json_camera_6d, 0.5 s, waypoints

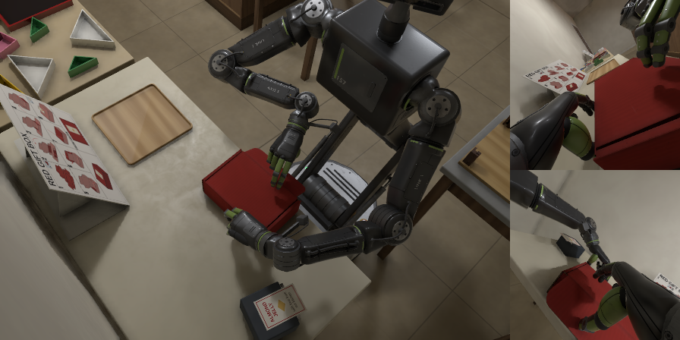R 78 20 1256, -26 83 50, -35 40 -85, 81, tips 15 -1 125, 23 95 125, 6 94 125, -10 40 66, -22 39 60. L -39 159 1216, -26 20 94, 71 70 5, 60, tips 14 -9 124, 24 -84 125, 7 -84 125, -10 -40 66, -21 -39 60. Base. Camera 1171, 5 -52 -85
{"right": {"position": [0.078, 0.020, 1.256], "rotation": [0.900, 0.393, -0.186, -0.351, 0.403, -0.846], "gripper": 0.081, "thumb": [0.015, -0.001, 0.125], "index": [0.023, 0.095, 0.125], "middle": [0.006, 0.094, 0.125], "ring": [-0.010, 0.040, 0.066], "little": [-0.022, 0.039, 0.060]}, "left": {"position": [-0.039, 0.159, 1.216], "rotation": [0.654, -0.681, 0.328, 0.708, 0.704, 0.049], "gripper": 0.060, "thumb": [0.014, -0.009, 0.124], "index": [0.024, -0.084, 0.125], "middle": [0.007, -0.084, 0.125], "ring": [-0.010, -0.040, 0.066], "little": [-0.021, -0.039, 0.060]}, "base": [0.000, 0.000, 0.000]}

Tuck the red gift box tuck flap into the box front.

{"right": {"position": [0.087, -0.017, 1.200], "rotation": [0.900, 0.394, -0.186, -0.399, 0.574, -0.715], "gripper": 0.077, "thumb": [0.014, 0.001, 0.124], "index": [0.024, 0.095, 0.126], "middle": [0.006, 0.094, 0.125], "ring": [-0.010, 0.040, 0.066], "little": [-0.021, 0.039, 0.059]}, "left": {"position": [-0.039, 0.158, 1.217], "rotation": [0.644, -0.688, 0.333, 0.714, 0.698, 0.062], "gripper": 0.059, "thumb": [0.015, -0.009, 0.124], "index": [0.024, -0.085, 0.125], "middle": [0.006, -0.084, 0.125], "ring": [-0.010, -0.040, 0.066], "little": [-0.021, -0.039, 0.059]}, "base": [0.000, 0.000, 0.000]}
